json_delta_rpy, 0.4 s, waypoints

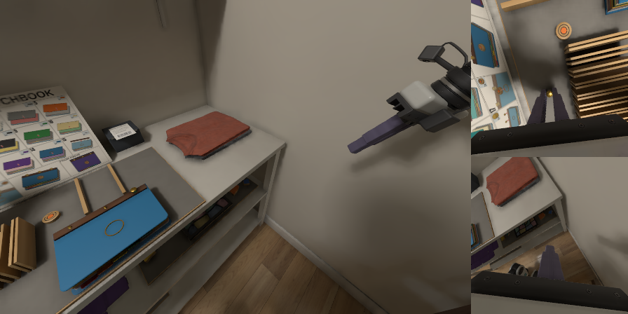R 457 -343 186, 31 33 -89, 10 -94 -31, 0. L 374 646 33, 0 0 -100, -80 -60 0, 16. Base. Camera 154 -6 438, 75 -5 -66, -7 -100 0

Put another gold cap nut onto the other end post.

{"right": {"position": {"x": 0.0, "y": -0.1, "z": 0.0}}, "left": {"position": {"x": 15.2, "y": -4.2, "z": 40.7}, "rotation": {"roll": 0.3, "pitch": -2.2, "yaw": 6.8}, "grip": 0.00}, "base": {"forward": -0.2, "left": 0.0, "turn_left": 0.0}}
